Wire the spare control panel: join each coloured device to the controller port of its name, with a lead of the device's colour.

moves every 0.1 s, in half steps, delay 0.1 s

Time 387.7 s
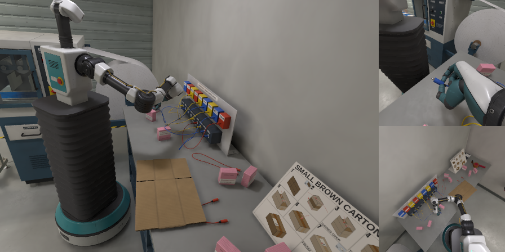C529 R450647572459584465432497573000t517536605i519556607m507545563r490543557l479538553e450608504

R527408572493538509500
R524408573491538511500
R524408573491540511500
R523408574491542511500
R520410574490544513500
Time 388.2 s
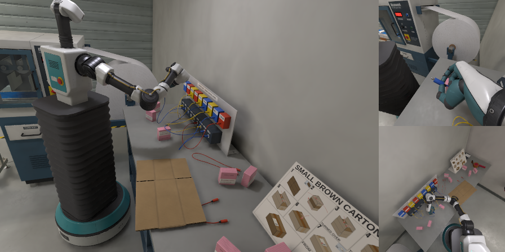C529 R457624591442578476459498591000t517536605i519556607m507545563r490543557l479538553e453610519

R519412576489546514500
R515416578486548515500
R511420583485552516500
R505424585484554518500
R500432584484556520500
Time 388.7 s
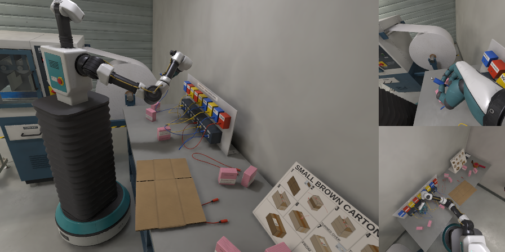C529 R461602612427568495500506600000t517536605i519556607m507545563r490543557l479538553e455610537

R496444583484556520500
R494456579484556520500
R492466572484552520500
R492476565485548519500
R492484552488542516500
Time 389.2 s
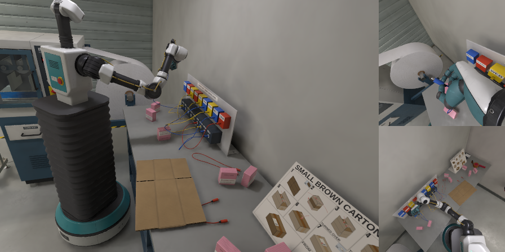C529 R461588634420556523543524587000t517536605i519556607m507545563r490543557l479538553e451611554

R493488538491534511500
R495492519495518506500
hold
hold
hold
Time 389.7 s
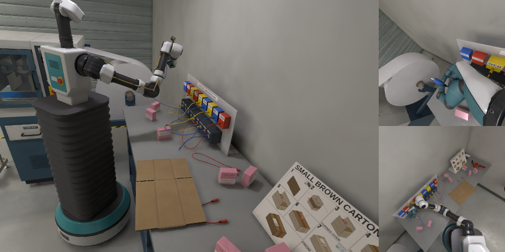C529 R461586643423551538559535573000t517536605i519556607m507545563r490543557l479538553e447612562

hold
hold
R493496499
hold
hold
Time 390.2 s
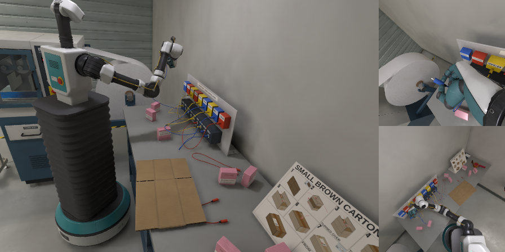C529 R461586643423551538559535573000t517536605i519556607m507545563r490543557l479538553e447612562

hold
hold
B503502504
B511510516
B521520531
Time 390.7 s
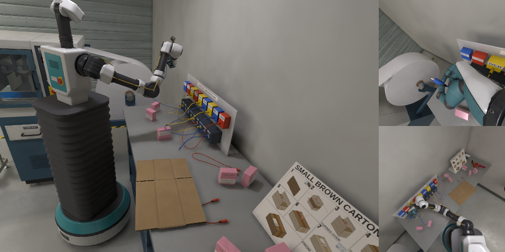C529 R460586643423551538558534573000t517536605i519556607m507545563r490543557l479538553e447612563

B529528542
B532531545
B530529542
B522520531
R506492479 B510509515
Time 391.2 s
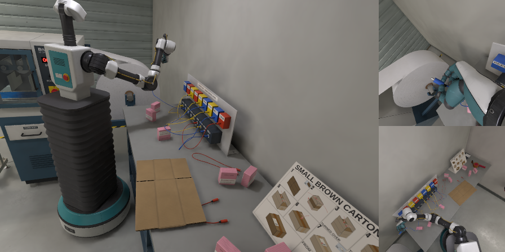C529 R439587681418551526548535581000t517536605i519556607m507545563r490543557l479538553e438613598

hold
hold
hold
hold
hold
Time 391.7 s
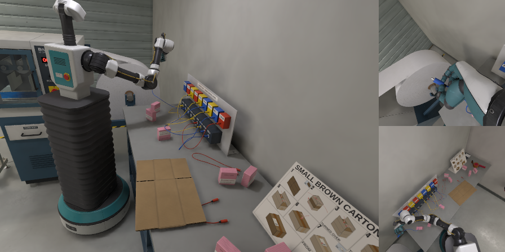C529 R438586681417551525546534582000t517536605i519556607m507545563r490543557l479538553e438612601

hold
hold
hold
hold
hold
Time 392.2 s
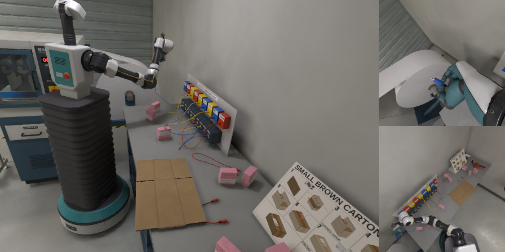C529 R436586685417551524545535582000t517536605i519556607m507545563r490543557l479538553e437612603

hold
hold
R508512499495512503500
R527530495489526507500
R543548491483540512500
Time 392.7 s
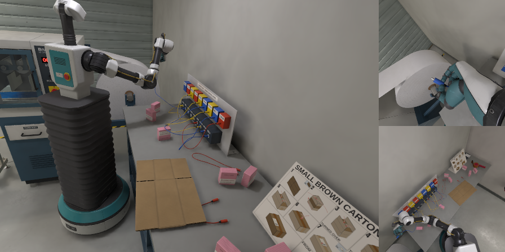C529 R437587685418550526547536580000t517536605i519556607m507545563r490543557l479538553e437613602

R550556488480550512500
R555562488479554514500
R553564488479554514500
R554566486479554517500
R554568486479554517500
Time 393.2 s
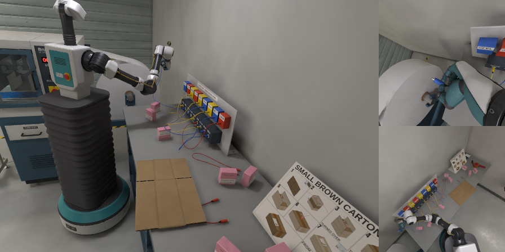C529 R451602683428548551569554548000t517536605i519556607m507545563r490543557l479538553e438620593

R555566485480554515500
R554568484479556514500
R552568482480556515500
R550564481480556515500
R550562481480556515500
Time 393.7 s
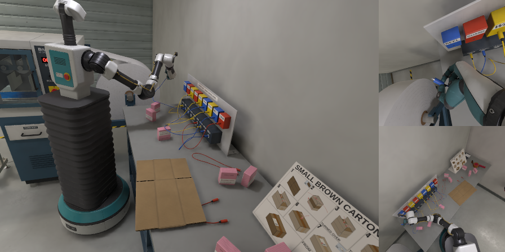C529 R466620680451550572572569501000t517536605i519556607m507545563r490543557l479538553e435626588

R548560484480556515500
R547558486483554515500
R544554489483556515500
R542546492483556515500
R538536497485554513500
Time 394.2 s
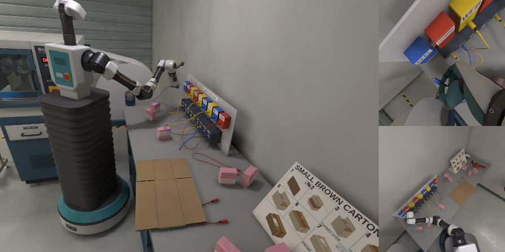C529 R481637677482557580552575458000t517536605i519556607m507545563r490543557l479538553e431629593

R532524502486550512500
R523516506489544511500
R515508507491534508500
R509504505493524505500
R504498501496514502500
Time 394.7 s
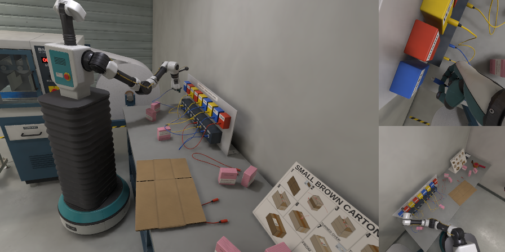C529 R490644678507566575521573435000t517536605i519556607m507545563r490543557l479538553e427623605

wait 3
R496496499
hold
hold
R497494500
hold
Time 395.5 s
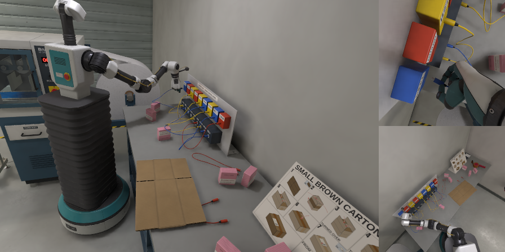C529 R491645678511567573516572432000t517536605i519556607m507545563r490543557l479538553e427622607

hold
hold
R499498502501496498500
R501500506502494497500
R503502510501492496500
R503502510501492496500
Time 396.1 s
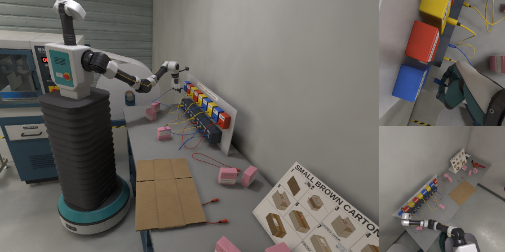C529 R491645679510566574518572433000t517536605i519556607m507545563r490543557l479538553e427622607

R505500507502494497500
R508498503
R507496501
R507494501
R507490501
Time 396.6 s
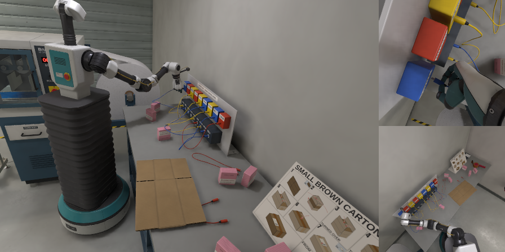C529 R493646681508566575522572435000t517536605i519556607m507545563r490543557l479538553e427620608

R508488499
R508488499
R512488501
R514488501
R518488504
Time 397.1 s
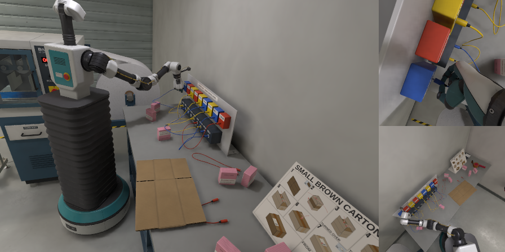C529 R495645681507566575522572434000t516536605i519557607m507545563r490543557l479538553e427618610

R519490505
R519488505
R518488506
hold
hold
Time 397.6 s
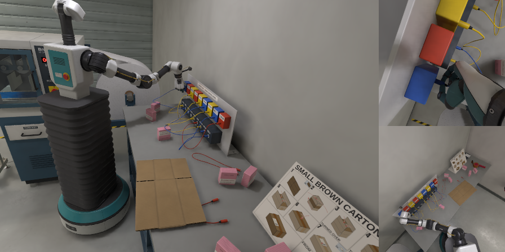C529 R497645681508566575522572434000t515537604i518557608m507545563r490543557l479538553e428615611

hold
R509490505
R503492502
R496492499
R492494497
R490494497
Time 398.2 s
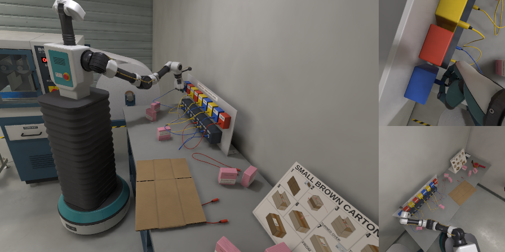C529 R497645681508566575522572434000t516536605i518557608m507545563r490543557l479538553e428617610

R490494497
hold
hold
Rt503519488i504480486l500500501
Rt501507497i502492496
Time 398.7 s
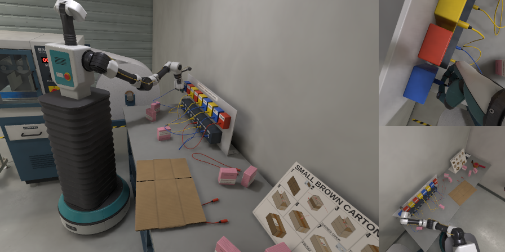C529 R496645681508565575522572435000t517536605i519557608m507545563r490543557l479538553e428618609

R494494498t500499500i500501500l501500500
Rt500497500i499503499l501500500
Rt500495500i499504499
Rt499490501i498509499m500499505r500498503l500500502
Rt500493501i498509499m500498507r500497504l500501504
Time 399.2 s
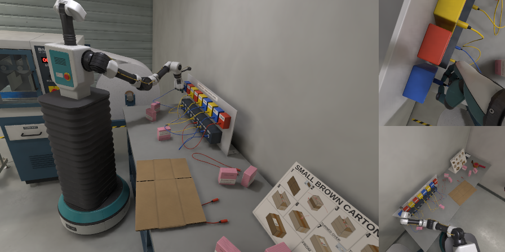C529 R496645681508565575523572435005t517533605i518560608m507545563r490543556l479538554e428618609

Rt500497500i499505500m500498508r500498507
Rm500500506
Rt500501500i500499501r500500504l500500501
R497492495498500499500m500500502l500500501
R494474485499500492500r500500502l500500501
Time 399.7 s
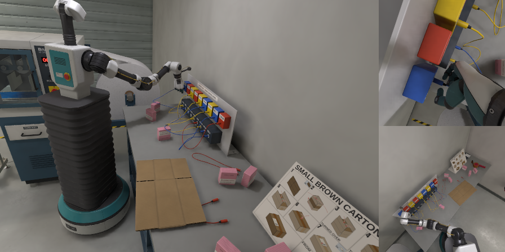C529 R496645681508565575522572435014t517527606i517568608m507544573r490540564l479538558e428618609

R491454473500502484500
R491442447499502476500m500500501l501501501
R494442424498502470500
R502448403496502466500
R512456390494502465500
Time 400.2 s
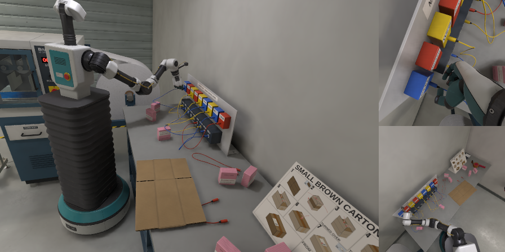C529 R495635671519564574532567433013t517527606i517567608m507543574r490540566l479539559e429625601

R519468385489502469500
R522480385487504472500
R520490394483506476500
R516496406479508481500
R512500423481508485500
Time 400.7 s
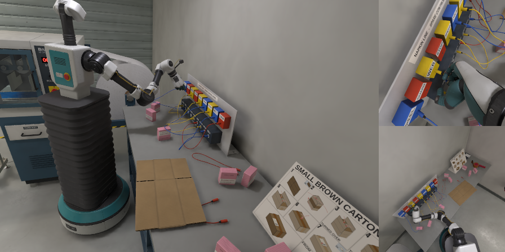C529 R501628642539563567546549426013t517527606i517567608m507543574r490540566l479539559e438629570

R508500441483506489500
R504500465
R500498487496502499500
hold
hold
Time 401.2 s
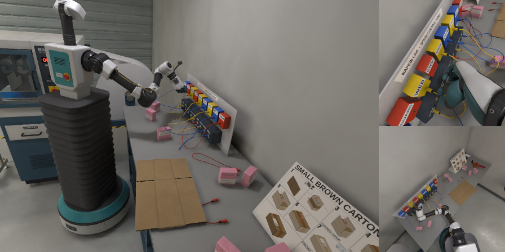C529 R504629629547567558546537420013t517527606i517567608m507543574r490540566l479539559e444622555

hold
hold
hold
R502498501
hold
hold
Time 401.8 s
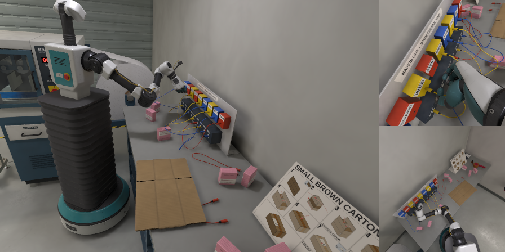C529 R504629629546567557546537419013t517527606i517567608m507543574r490540566l479539559e443623555

hold
hold
B499499500
B495497499
B491494497
B488491496
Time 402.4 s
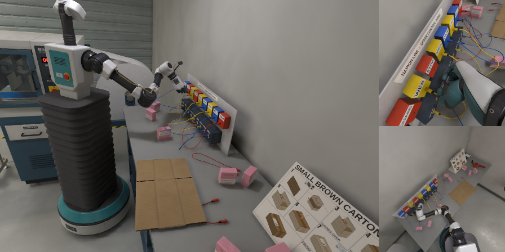C529 R504629628547568557546537419013t517527606i517567608m507543574r490540566l479539559e443623555

B484488495
B481486494
B478484493
B475483493
B471480492
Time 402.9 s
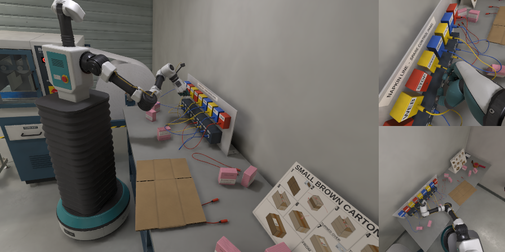C529 R509629612548567556544537418013t517527606i517567608m507543574r490540566l479539559e446622542

B469479491
B468477490
B465476490
B464474489
B462473489
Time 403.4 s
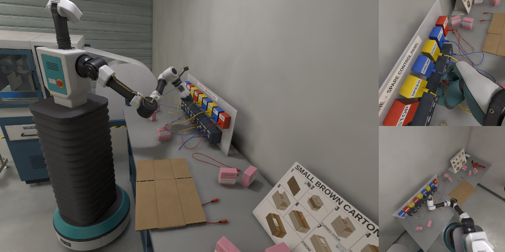C529 R516629586550567555541537417013t517527606i517567608m507543574r490540566l479539559e450623518

B462473488
B460473488
B460472488
B461472488
B461472488
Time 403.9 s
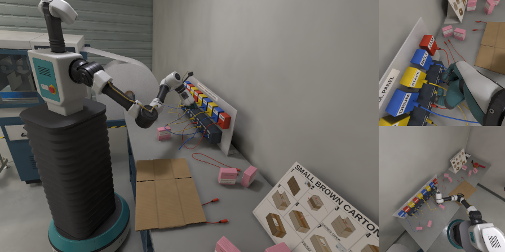C529 R523629553552567552538537415013t517527606i517567608m507543574r490540566l479539559e455623489

B462474489
B462474489
B464475489
B466476490
B468477491
